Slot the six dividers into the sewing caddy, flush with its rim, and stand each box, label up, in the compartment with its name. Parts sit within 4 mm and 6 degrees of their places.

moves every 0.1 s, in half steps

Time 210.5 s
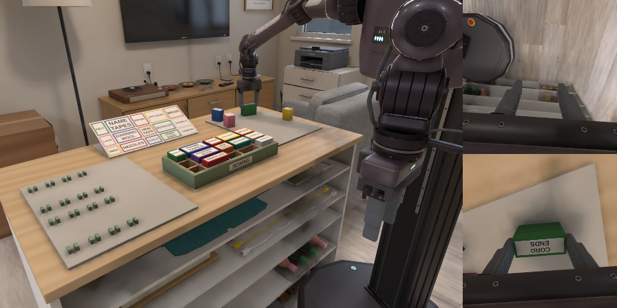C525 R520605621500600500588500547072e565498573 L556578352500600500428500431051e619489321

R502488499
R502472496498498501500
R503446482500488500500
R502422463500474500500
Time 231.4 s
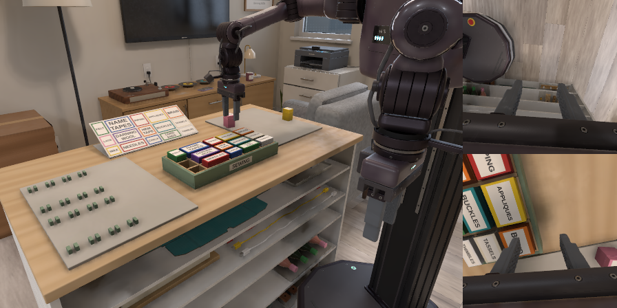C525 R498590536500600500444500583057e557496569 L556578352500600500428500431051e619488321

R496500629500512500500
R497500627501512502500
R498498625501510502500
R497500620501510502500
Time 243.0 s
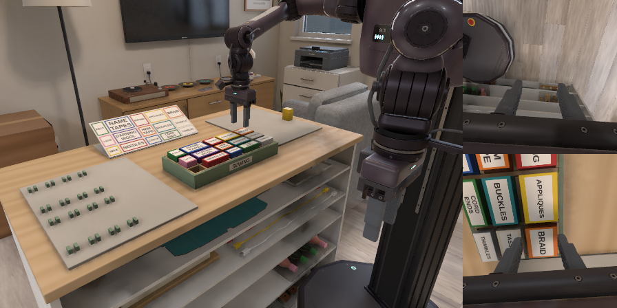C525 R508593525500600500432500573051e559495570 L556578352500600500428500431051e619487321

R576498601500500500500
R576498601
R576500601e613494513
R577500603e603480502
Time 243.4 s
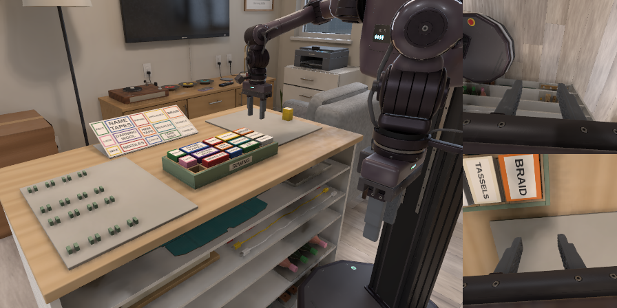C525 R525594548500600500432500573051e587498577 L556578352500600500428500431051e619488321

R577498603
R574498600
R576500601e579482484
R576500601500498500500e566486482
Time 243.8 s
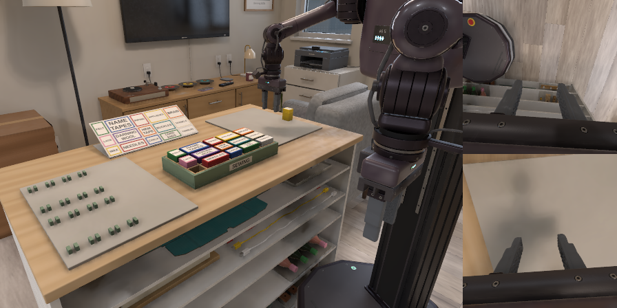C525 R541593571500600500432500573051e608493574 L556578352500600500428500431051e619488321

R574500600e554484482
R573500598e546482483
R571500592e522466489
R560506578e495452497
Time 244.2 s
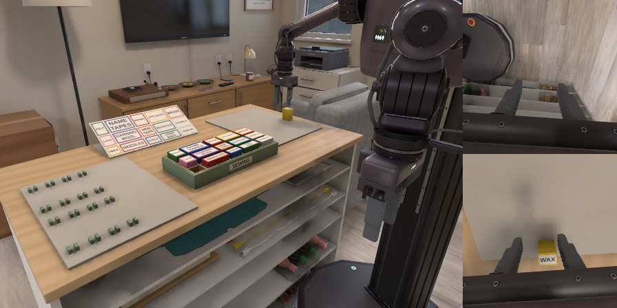C525 R557594592500600500431500572051e617488571 L556578352500600500428500431051e619488321

R546512561e480452502
R526512536e483468502
R513508518e489488502
R507504505e491496502
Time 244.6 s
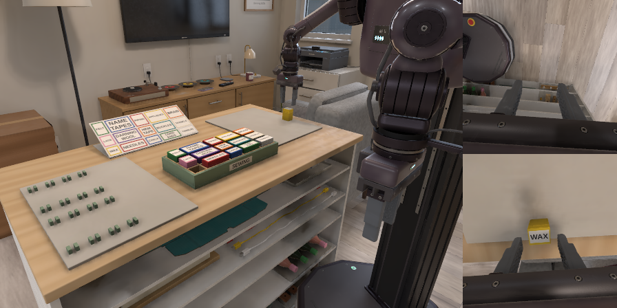C525 R563596602500600500431500572051e614481571 L556578352500600500428500431051e619488321

hold
hold
hold
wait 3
R503498497
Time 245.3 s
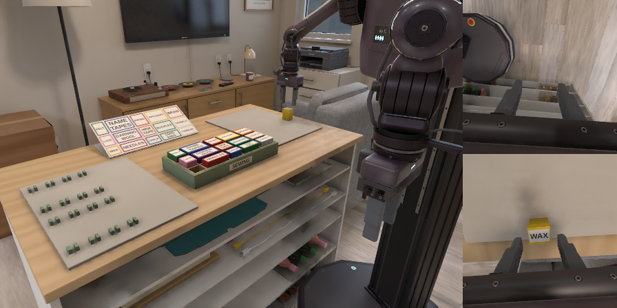C525 R563597602500600500431500572051e613481571 L556578352500600500428500431051e619488321

hold
hold
R502500499
hold
R502504499
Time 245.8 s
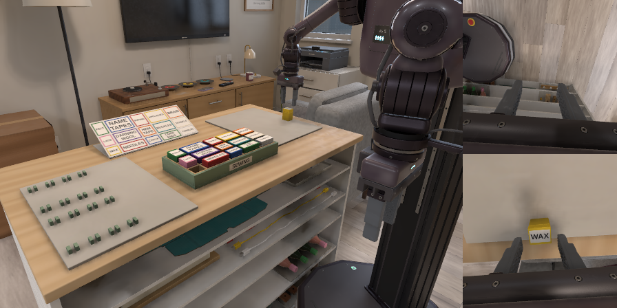C525 R563597602500600500431500572051e613481571 L556578352500600500428500431051e619488321

R503512500e490500504
R503524500e481498506
R504534499e475502508
R502530499
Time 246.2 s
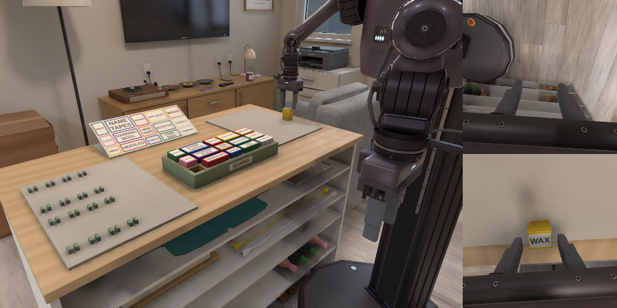C525 R563602602500600500431500572051e610481572 L556578352500600500428500431051e619488321

R502520499
R503512500
hold
hold
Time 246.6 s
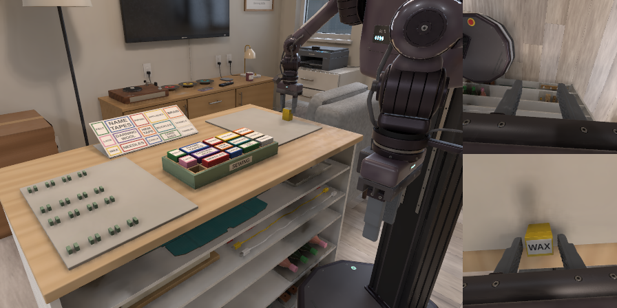C525 R563605602500600500431500572051e608482573 L556578352500600500428500431051e619488321

R503498497500500500483
hold
hold
hold
hold
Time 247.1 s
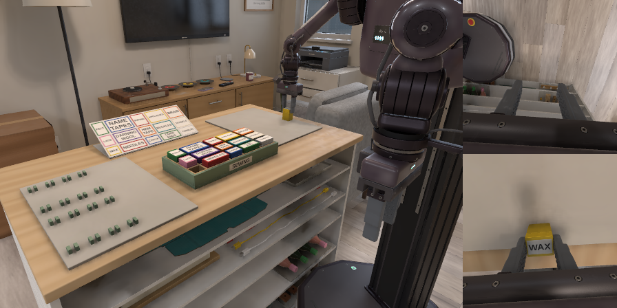C525 R563605602500600500431500572036e608482573 L556578352500600500428500431051e619488321

hold
hold
R502500499500500500497
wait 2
R502488499
R499472496
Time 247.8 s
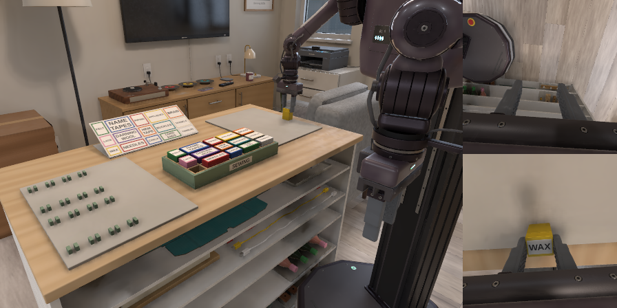C525 R563604601500600500431501572036e608482573 L556578352500600500428500431051e619488321

R492444485501506502500
R482422468501512502500e531470484
R467420441500518500500e529478485
R451434418500526500500e512490492
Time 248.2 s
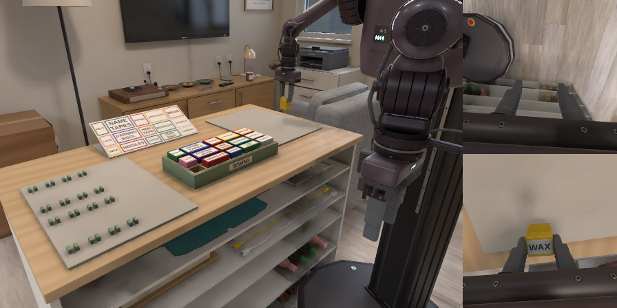C525 R557588592500600500439500579036e614476570 L556578352500600500428500431051e619488321

R440460401500530500500e493506504
R433484394499534498500e474522515
R430496391497536500500e455532521
R432500389498536501500e443534523
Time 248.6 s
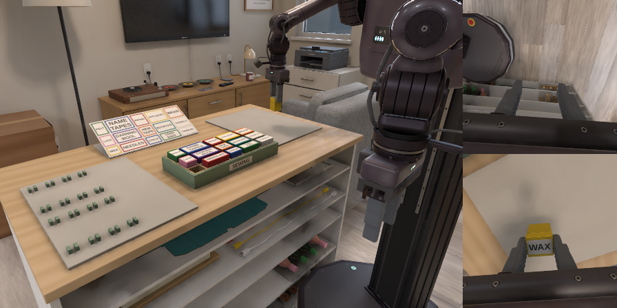C525 R543585568500600500462500592036e609480572 L556578352500600500428500431051e619488321

R432498389500534500500e425534524
R432498389500534500500e408534520
R433500388500536500500e397538513
R432498389498536501500
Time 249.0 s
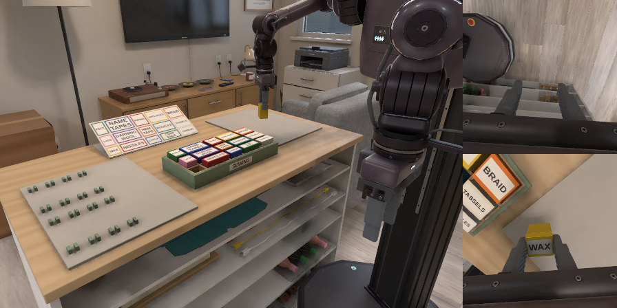C525 R527585544500600500487500599036e590487576 L556578352500600500428500431051e619488321

R433498391498536501500
R433498391500536500500
R432498389500536500500
R432498389500536500500
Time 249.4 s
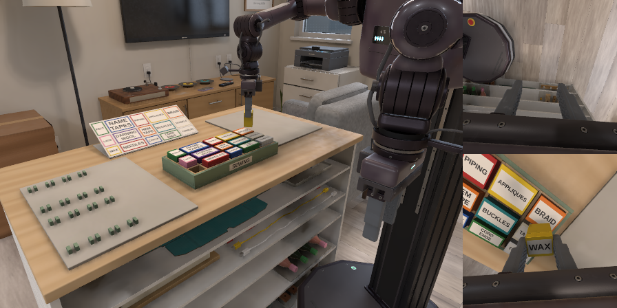C525 R512585519500600500514500599036e563495572 L556578352500600500428500431051e619488321

R433498391498536501500
R433498391498536501500e388522430
R435498390500534500500e388504415
R433498388500534500500e394484404
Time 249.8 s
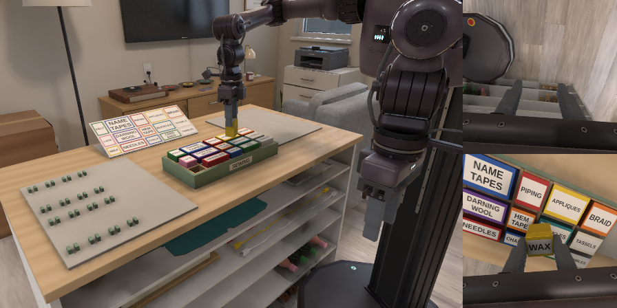C525 R497585495501600500540500592036e538499557 L556578352500600500428500431051e619488321

R433498388498536501500e405468395 Le494498502
R433498391498536501500e418458386 Le494498502
R434496395501534502500e431462379
R437498398500532500500e446468377
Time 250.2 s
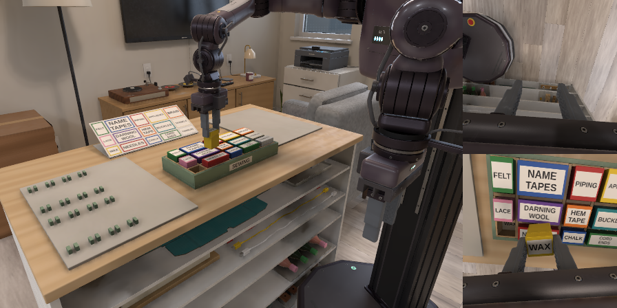C525 R482585471501600500563500578036e521491533 L556578352500600500428500431051e619487321

R447510413498528501500e462488390
R460518434500520503500
R477520462498512501500
R490516482498506501500
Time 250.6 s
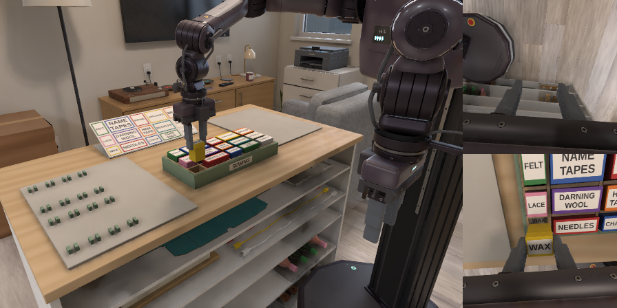C525 R474588458500600500573500568036e515491515 L556578352500600500428501431051e619487321

R499510496
hold
hold
hold
hold
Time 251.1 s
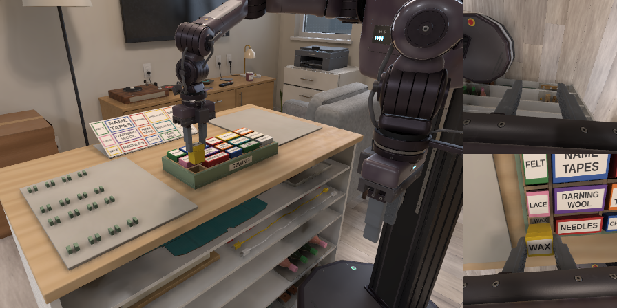C525 R474589457500600500573500568036e515492513 L556578352500600500428500431051e619487321

hold
R502498506
hold
R501498504
hold
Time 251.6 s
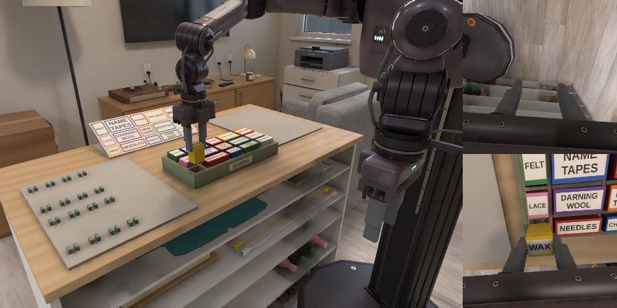C525 R474589458500600500573501568036e515492514 L556578352500600500428500431051e619487321

hold
R503506503
R503514503499502498500
R501522502
R501526502500500500500
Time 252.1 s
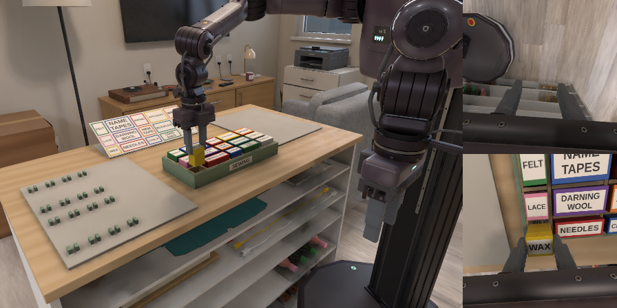C525 R474592458501600499574500568036e515494513 L556578352500600500428500431051e619487321

R501526502
R503522500
R501518502
R501518502
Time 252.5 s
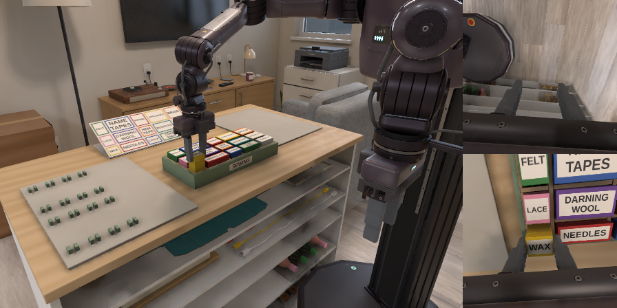C525 R473598458500600500573500568036e514496512 L556578352500600500428500431051e619487321

R500514500
R500508500
R501502502
hold
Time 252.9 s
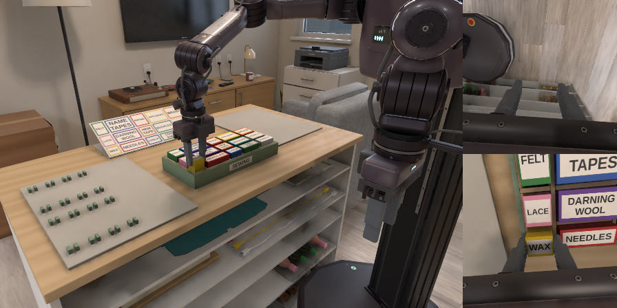C525 R473600458500600499573500568036e514498511 L556578352500600500428500431051e619487321

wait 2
R503500503
R503502503
R503504503
R501506502
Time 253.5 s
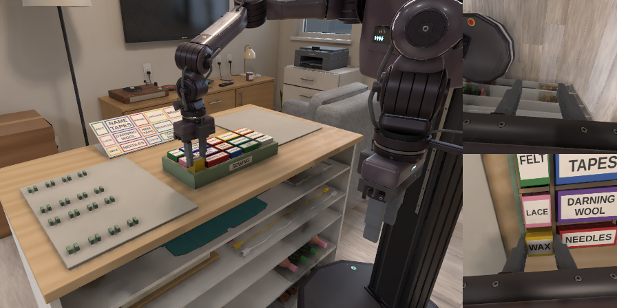C525 R473601458500600499573500568036e514498511 L556578352500600500428500431051e619487321

R503508500
R503508500
R501508502
R503508503
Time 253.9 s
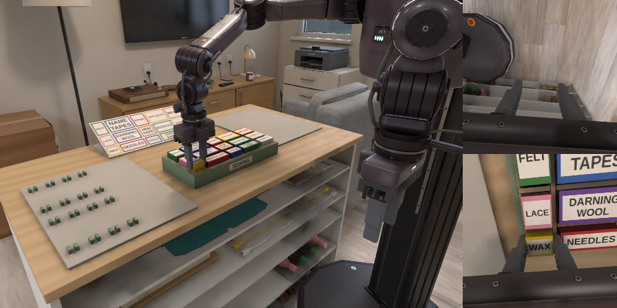C525 R473603458500600499573500568036e514499510 L556578352500600500428500431051e619487321

R503508503
R501506502
R501502502
hold
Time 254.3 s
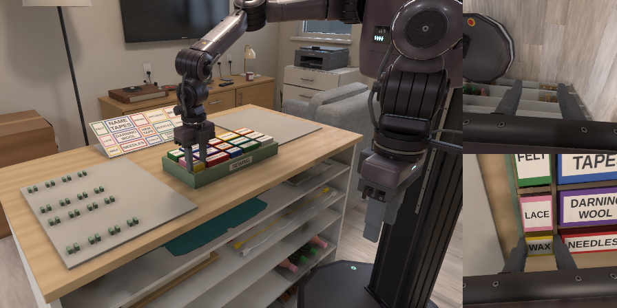C525 R473604458500600499573500568036e514500510 L556578352500600500428500431051e619487321

hold
R501498502500500500503
hold
R503494503
R503488503
R501480502
R503478500
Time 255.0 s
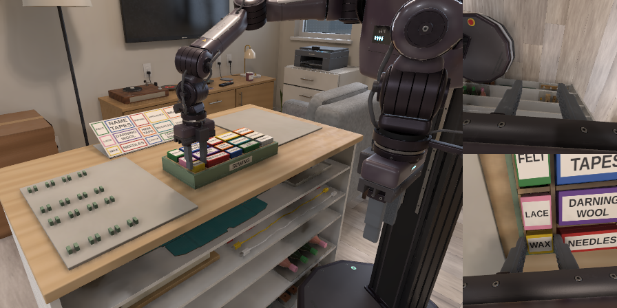C525 R473602458500600500573500568039e514499511 L556578352500600500428500431051e619487321

R510472502
R523464501
R543468500
R570482497e504484526
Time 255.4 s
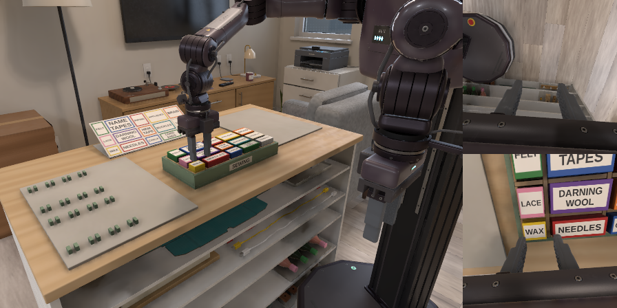C525 R478596458500600499573500568039e515496515 L556578352500600500428500431051e619487321

R594490498
R608482496
R615468495
R615452495
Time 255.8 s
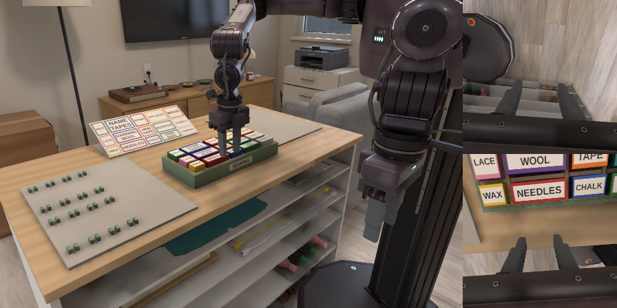C525 R501592456500600499573500568039e517493523 L556578352500600500428500431051e619487321

R601444497e505468509
R580444497e503446497
R554454498502500499500e502450490
R531470499e502464490
